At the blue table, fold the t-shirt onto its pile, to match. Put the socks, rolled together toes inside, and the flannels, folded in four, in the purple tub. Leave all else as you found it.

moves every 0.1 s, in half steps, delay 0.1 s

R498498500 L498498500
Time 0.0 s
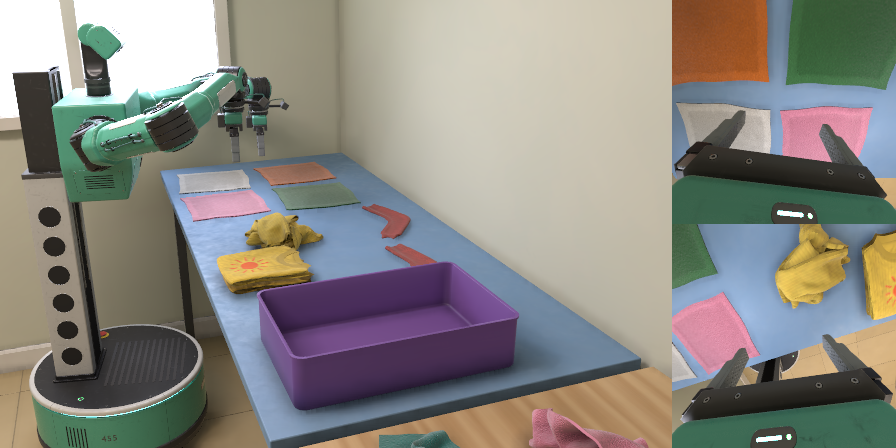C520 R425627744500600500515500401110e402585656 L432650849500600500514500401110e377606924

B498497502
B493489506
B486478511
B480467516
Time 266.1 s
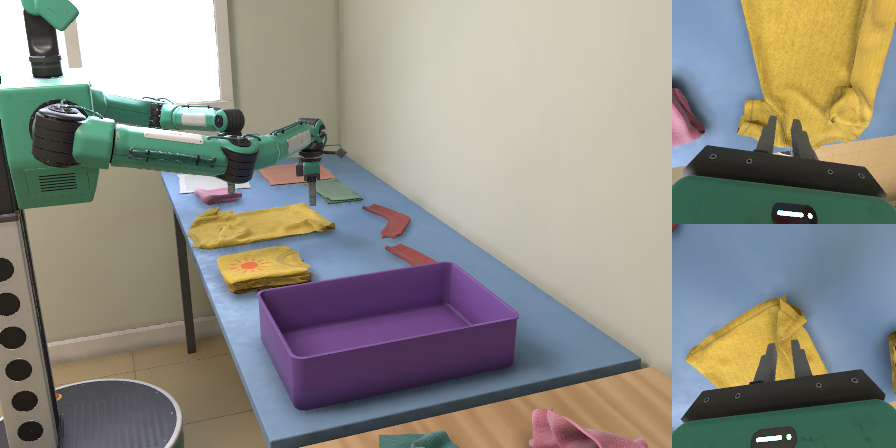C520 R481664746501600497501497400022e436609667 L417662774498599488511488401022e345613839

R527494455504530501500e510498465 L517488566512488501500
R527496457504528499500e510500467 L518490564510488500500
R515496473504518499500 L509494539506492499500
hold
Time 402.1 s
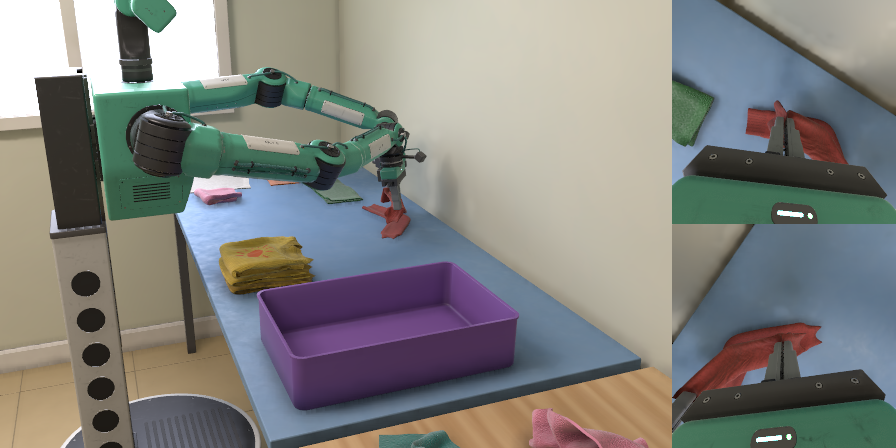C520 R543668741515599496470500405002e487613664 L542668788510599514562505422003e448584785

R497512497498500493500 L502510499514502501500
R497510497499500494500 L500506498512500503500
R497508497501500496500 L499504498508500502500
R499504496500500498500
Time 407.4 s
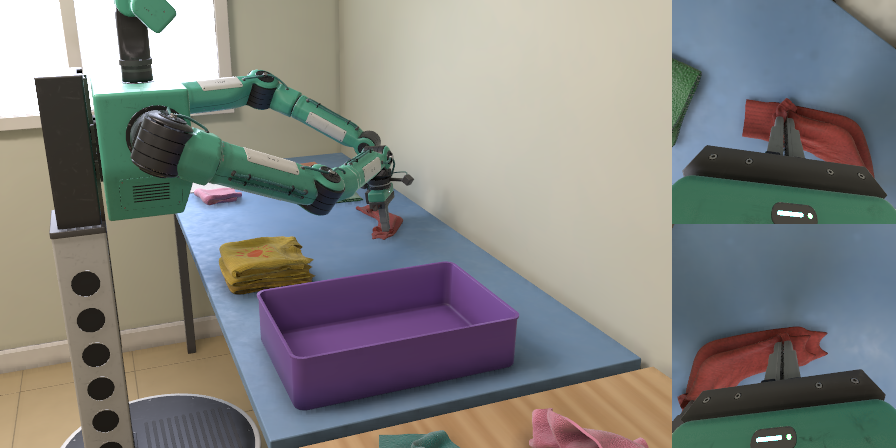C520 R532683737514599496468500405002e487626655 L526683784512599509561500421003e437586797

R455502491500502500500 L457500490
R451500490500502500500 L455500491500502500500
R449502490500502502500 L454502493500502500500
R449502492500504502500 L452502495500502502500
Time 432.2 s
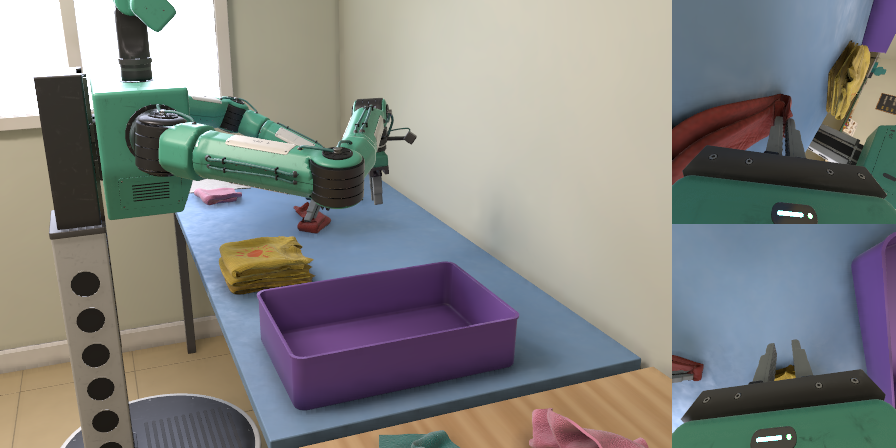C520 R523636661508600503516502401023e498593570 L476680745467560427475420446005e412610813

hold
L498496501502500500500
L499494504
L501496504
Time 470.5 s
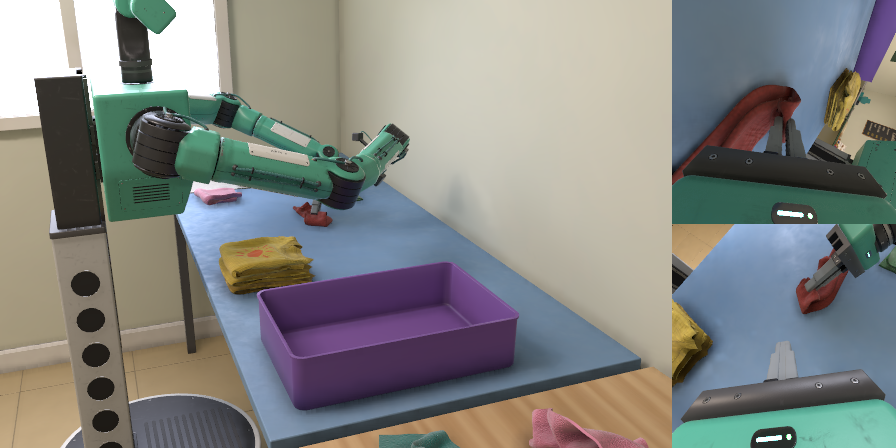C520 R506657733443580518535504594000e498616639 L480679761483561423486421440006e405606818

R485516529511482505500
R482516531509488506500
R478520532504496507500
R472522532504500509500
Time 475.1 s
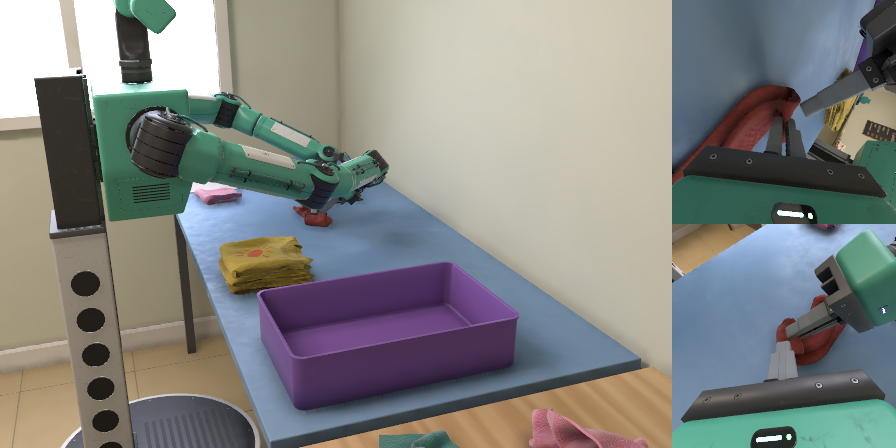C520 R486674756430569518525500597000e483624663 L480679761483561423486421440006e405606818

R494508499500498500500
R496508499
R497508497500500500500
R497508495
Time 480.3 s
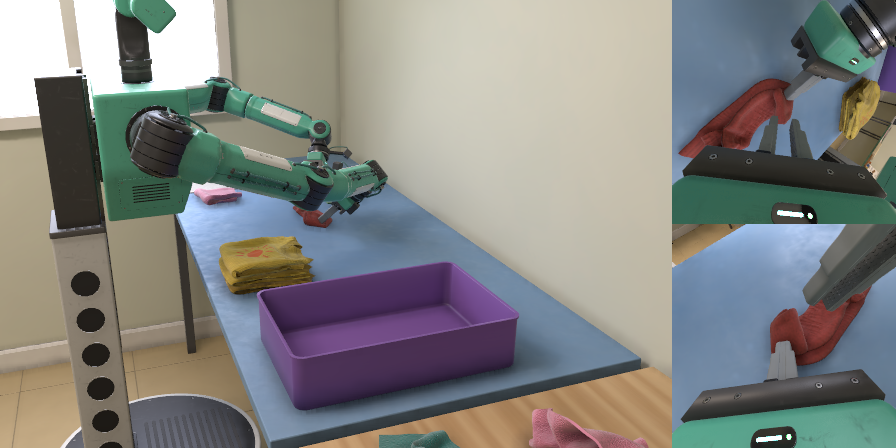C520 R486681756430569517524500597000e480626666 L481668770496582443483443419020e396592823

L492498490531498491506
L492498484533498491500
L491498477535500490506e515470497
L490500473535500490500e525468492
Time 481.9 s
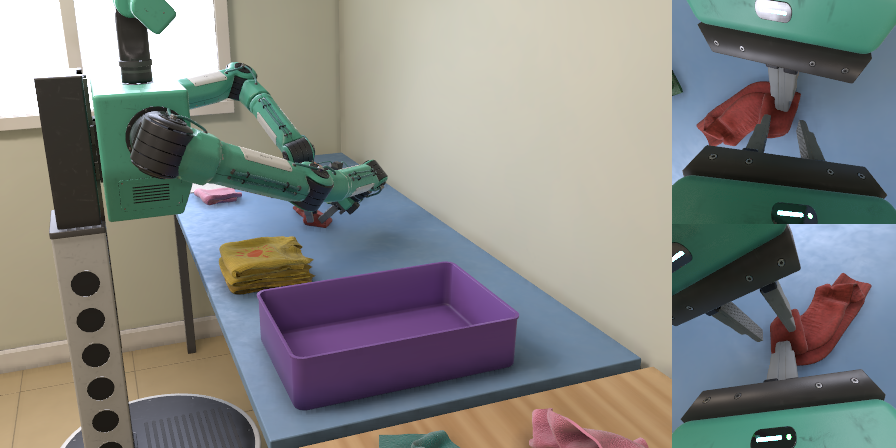C520 R486681756430569517524500597000e480626666 L479681756515597520480522405039e422585811

L499506498
hold
hold
hold
R501486496
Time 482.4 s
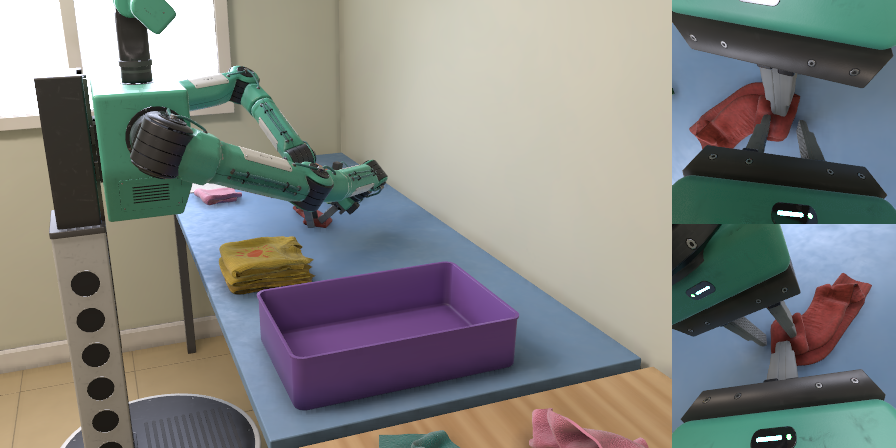C520 R486681756430569517524500597000e480626666 L479683756515597520480523405039e422586811

R505472495
R512464493
R519462490
R526462488
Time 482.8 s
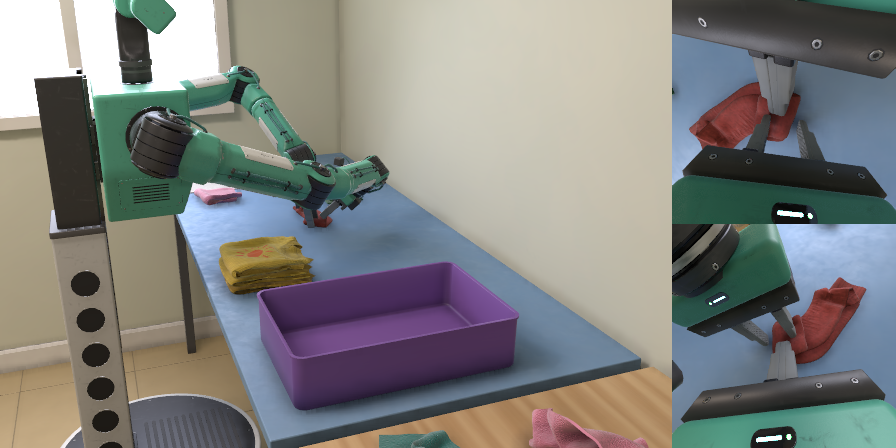C520 R488676755430569517524500597000e482623665 L479683756515597520480523405039e422586811

R531464483
R536468480
R538472480
R533480481
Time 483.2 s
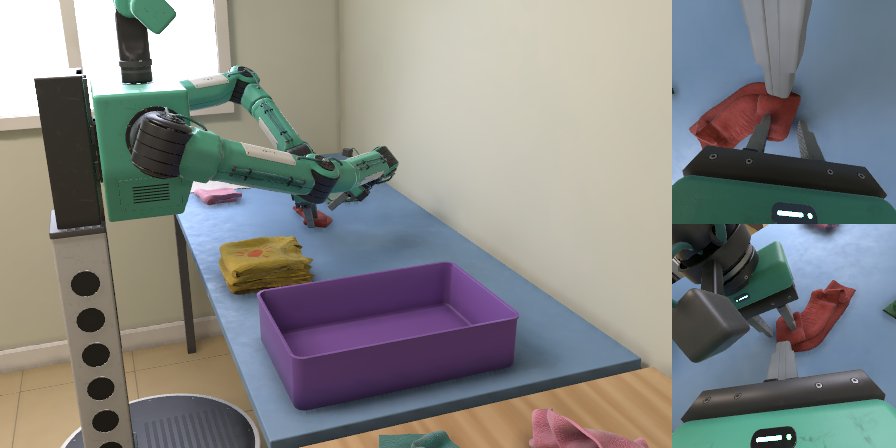C520 R496669752430569518524500597000e484619665 L479683756515597520480523405039e422586811

R529486482
R515490487
hold
R497498495
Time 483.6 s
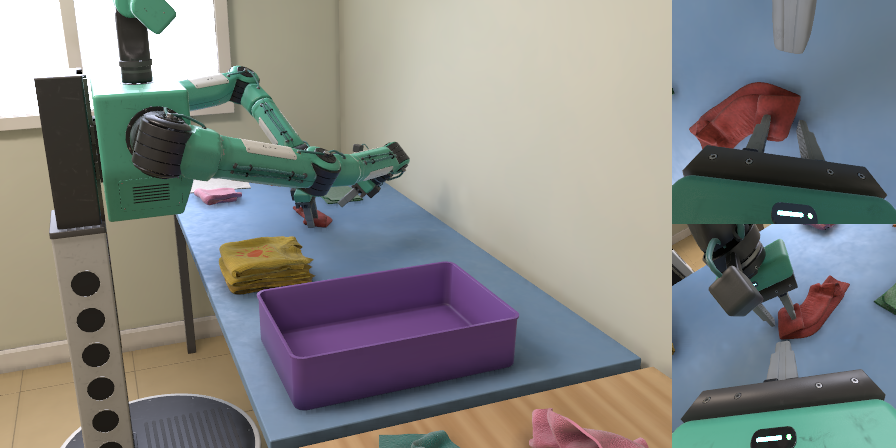C520 R501666750430569518524500597000e485616666 L479683756515597520480523405039e422586811

hold
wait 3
R495498495
hold
hold
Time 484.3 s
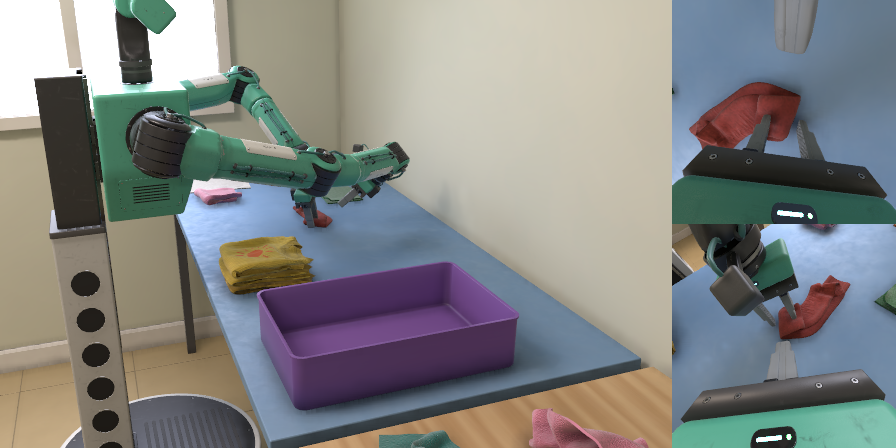C520 R501667750430569517524500597000e485617665 L479683756515597520480523405039e422586811

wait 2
L500500498
L500502500
L500504500
L500504500502500500495
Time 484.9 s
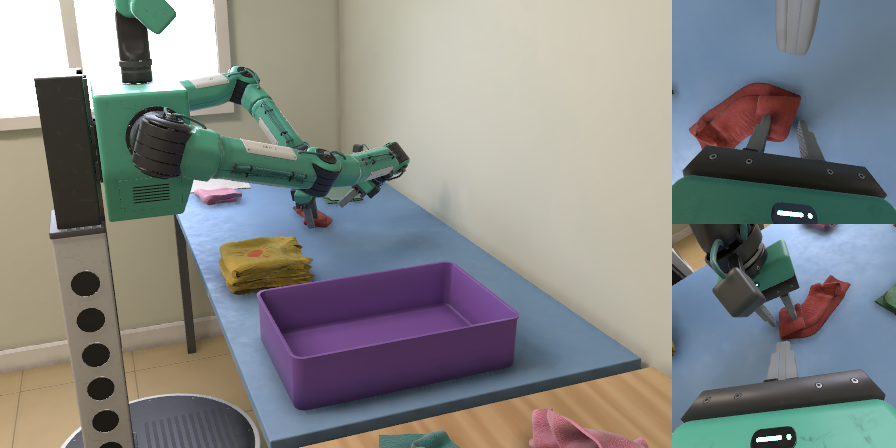C520 R501667750430569517524500597000e485617665 L479684756515597520480523405039e422586811

L500500502504500499500
L499500504507500498490
L499500504509500498500
L501500504509500498492
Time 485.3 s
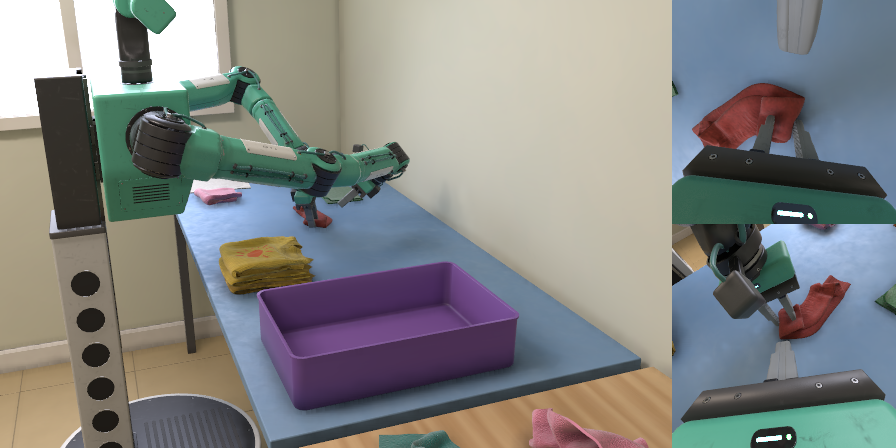C520 R501667750430569517524500597000e485617665 L480684757516596525480527406028e423586810

L501498504509500498500
L501500506509500498495
L501500506506500499500
L501498504506500499494
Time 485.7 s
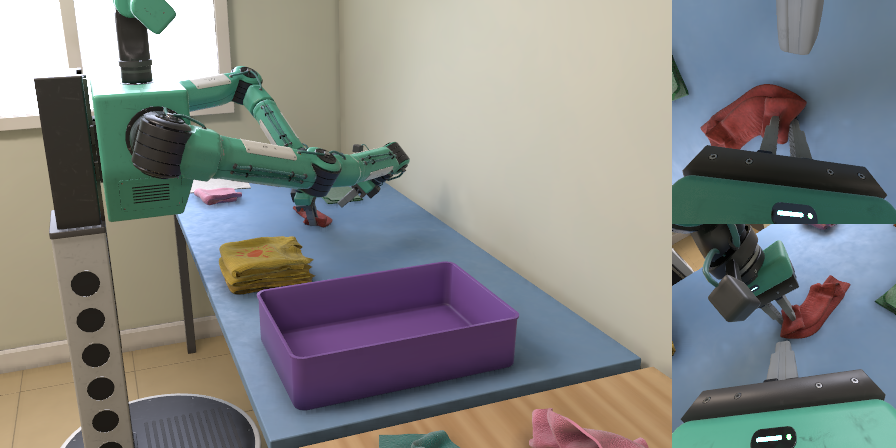C520 R501667750430569517524500597000e485617665 L480683758517594530481533408016e425586809

L501498504509500498500
L499500504509500498495
L498502501509500498500
L498502500509500498500
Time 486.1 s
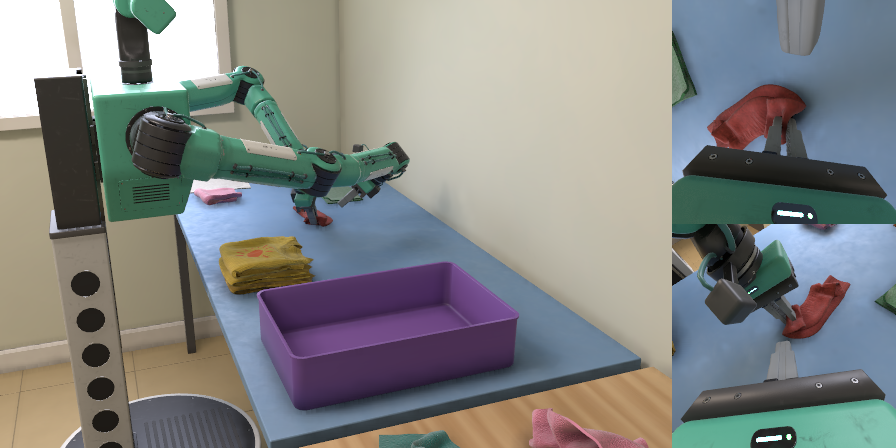C520 R501667750430569517524500597000e485617665 L480683759518592536481539410008e426585807

L498500500508500500500
L498502500506500499500
L500502500
hold
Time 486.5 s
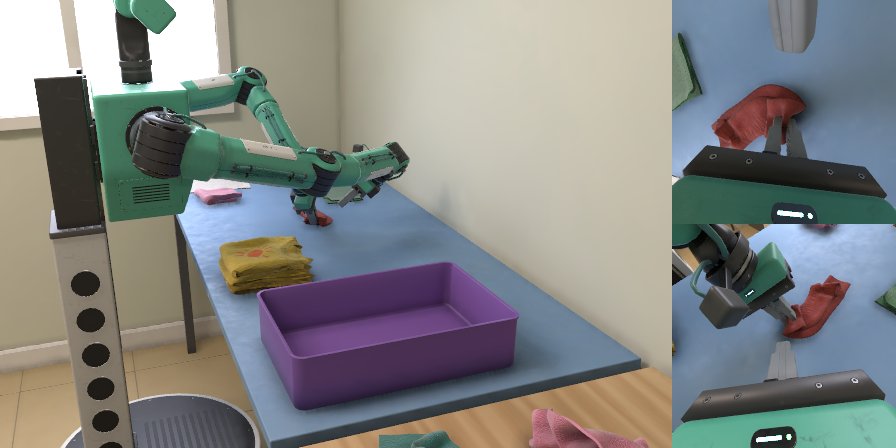C520 R501667750430569517524500597000e485617665 L480683759519590539481543412008e428586806

hold
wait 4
L498494500493498502500
L500490500486496505500
L500488502483496504500
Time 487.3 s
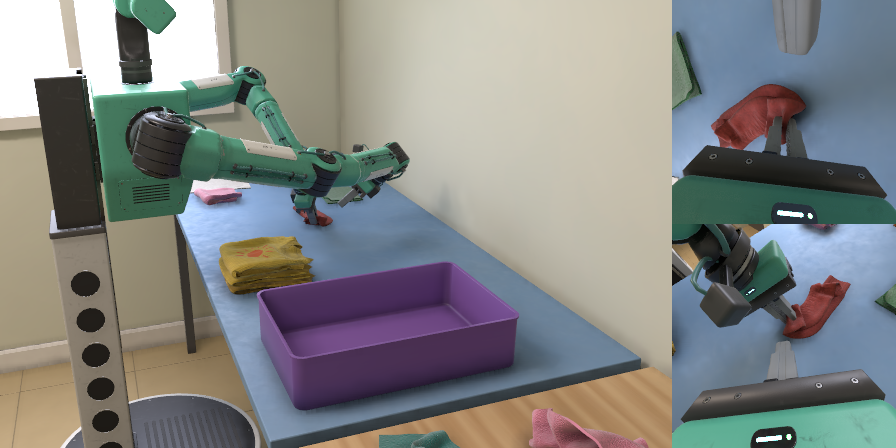C520 R501667750430569517524500597000e485617665 L480683760517592535482538409008e426585807

L500484502480496506500
L498482500478494505500
L498482501476492505500
L500482502474492506500
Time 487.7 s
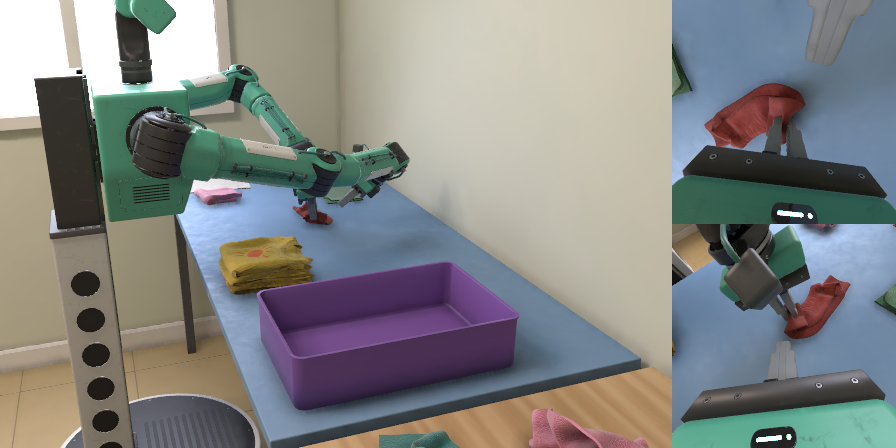C520 R501667750430569517524500597000e485617665 L480679760512597520485522404008e419584813

L499482504472492506500
L499482506472490506500
L496484507470488505500
L496486507468488505500e461506515
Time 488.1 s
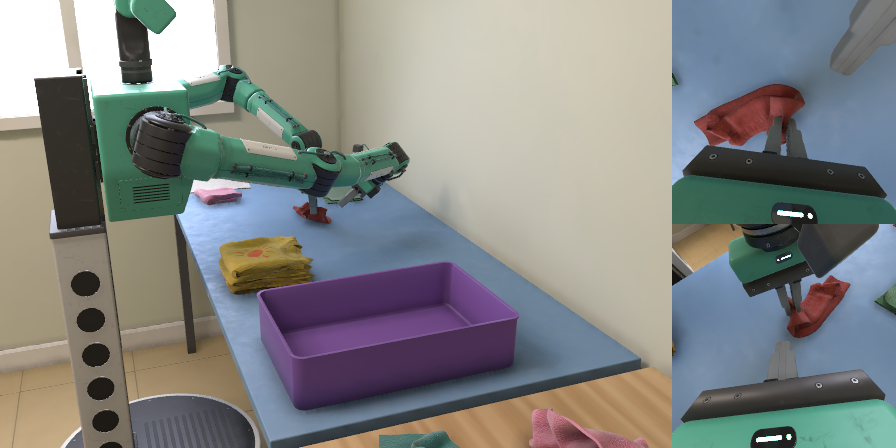C520 R501667750430569517524500597000e485617665 L480676762507600499492500400008e410585818

L498490510468488505500
L498492510470488503500
L496494509471486501500
L498494510471486501500
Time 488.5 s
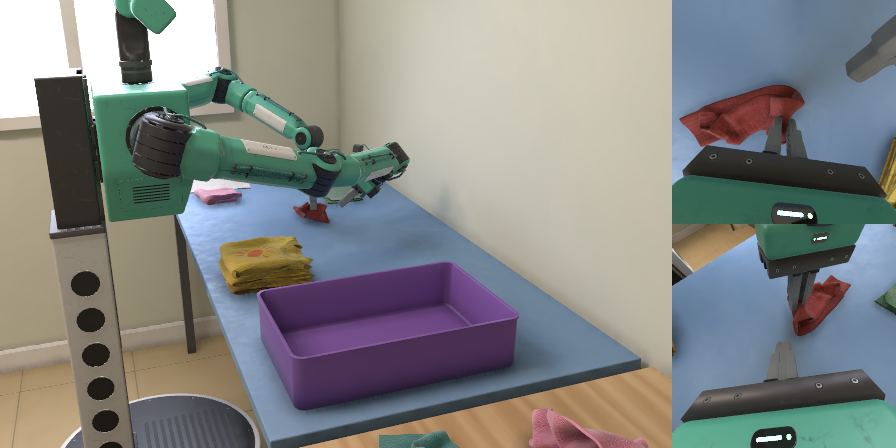C520 R501667750430569517524500597000e485617665 L480675764506597477502477403008e401588822

L496496509471486501500
L498496510473488500500
L496496509477488501500
L496496509479488501500
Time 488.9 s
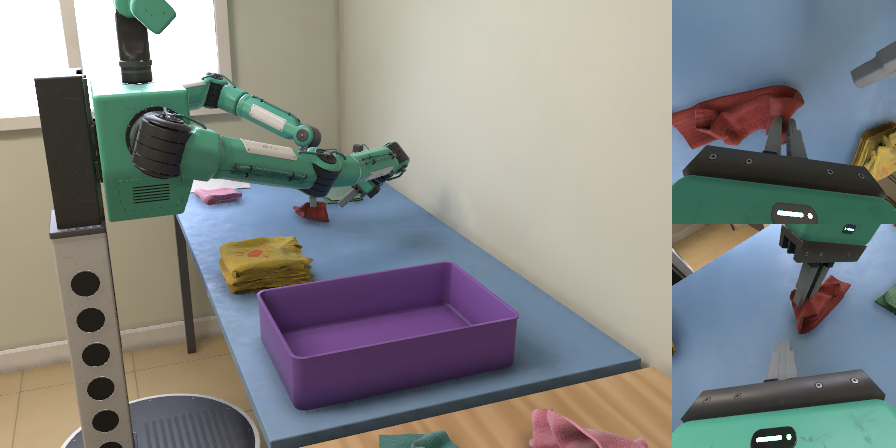C520 R501667750430569517524500597000e485617665 L479674767508591459511458410008e394592824

L496496507480490499500
L496498507482492500500
L497498505485492501500
L500498502
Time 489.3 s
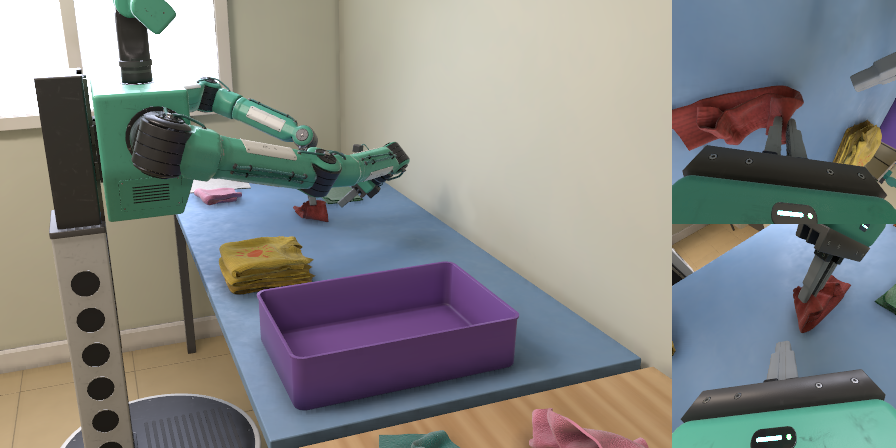C520 R501667750430569517524500597000e485617665 L479674769511584447517446417008e389595825

L500496500498498500500
hold
hold
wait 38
L495498503492494498500
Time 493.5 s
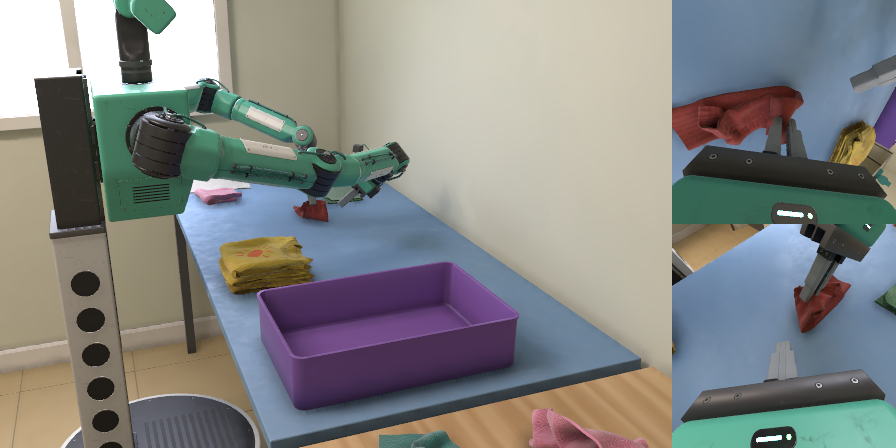C520 R501667750430569517524500597000e485617665 L479674770512584447518446418008e388595825

L494500509485488494500
L490502514479482493500
L490500516475480492500
L488502516473478492500e458518504
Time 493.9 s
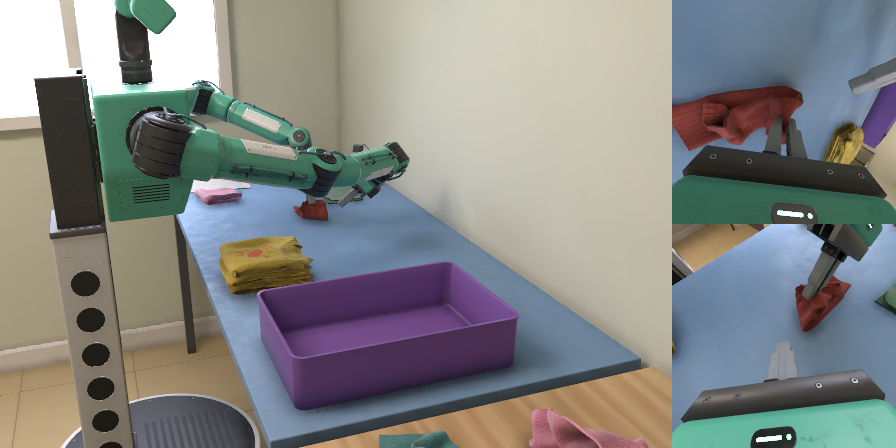C520 R501667750430569517524500597000e485617665 L478674772520576439523435427008e380599827

L488506516474478490500e460516503
L488508516478482491500e463518501
L488506514483486492500
L494502507491492496500
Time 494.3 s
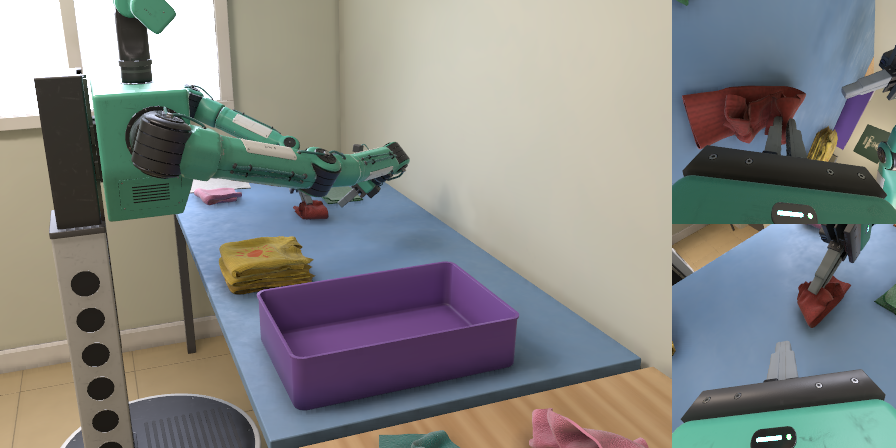C520 R501667750430569517524500597000e485617665 L475676776535563430528422444008e371602827

L498500500497496497500
L499498496
hold
hold
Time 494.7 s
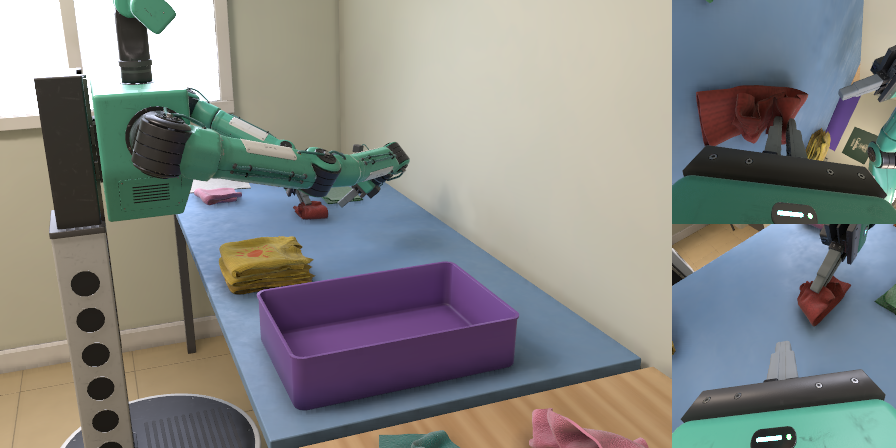C520 R501667750430569517524500597000e485617665 L475677777538560429528420447008e370602827

hold
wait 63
R497496495497504497500
R499492494491508494510
R500492492489510493506
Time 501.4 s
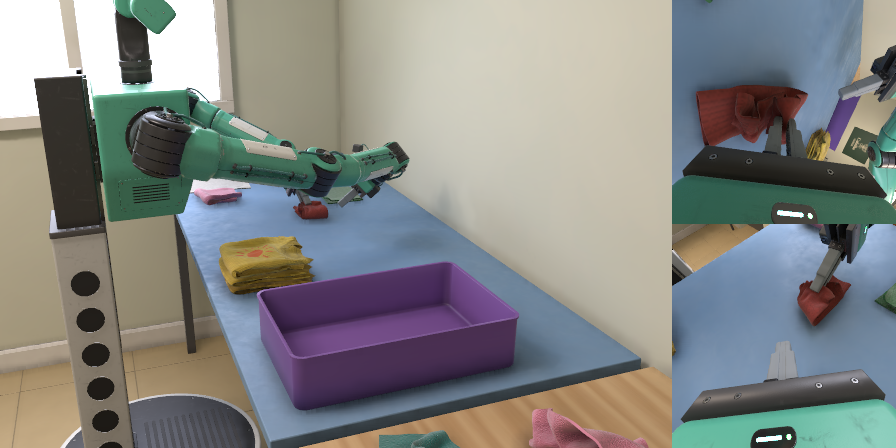C520 R501667750431570517526502596000e486617663 L475677777538560429528420447008e370602827

R498492493487512493506
R498492493485512492500
R499490494486512490500
R499490494486514490500
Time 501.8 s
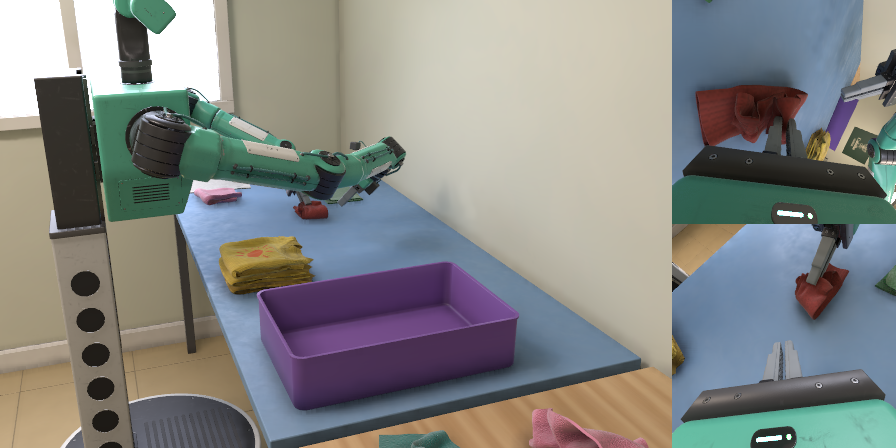C520 R501665749437576516535510593005e488617660 L475677777538560429528420447008e370602827

R500492492484516490504
R499492494484516490500
R497490495484514490500
R499492494482516490500
